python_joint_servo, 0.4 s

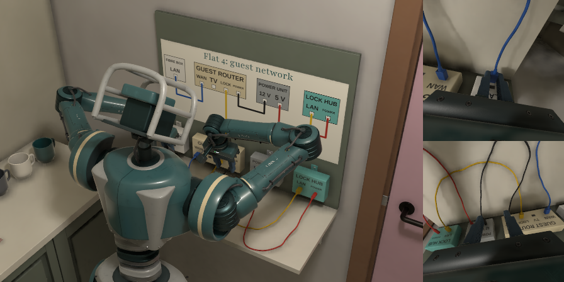R joints 109 25 -97 122 -93 84 -84, 385 -43 174, 31 0 -95, -2 100 0, 45. L joints 107 58 -118 114 -103 64 -122, 477 265 83, 31 0 -95, 1 100 0, 15. Torso joints 447. Base. Camera -884 -794 1284, 70 44 -56, 52 -85 -2
right.servo_j([1.899, 0.434, -1.697, 2.125, -1.626, 1.460, -1.464])
right.gripper.move(0.045)
left.servo_j([1.872, 1.019, -2.062, 1.990, -1.798, 1.117, -2.123])
left.gripper.move(0.015)
torso.move(0.447)
base.move(0.000, 0.000, 0.000)

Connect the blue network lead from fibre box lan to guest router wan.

left.servo_j([1.866, 1.012, -2.057, 1.955, -1.785, 1.111, -2.152])
left.gripper.move(0.000)
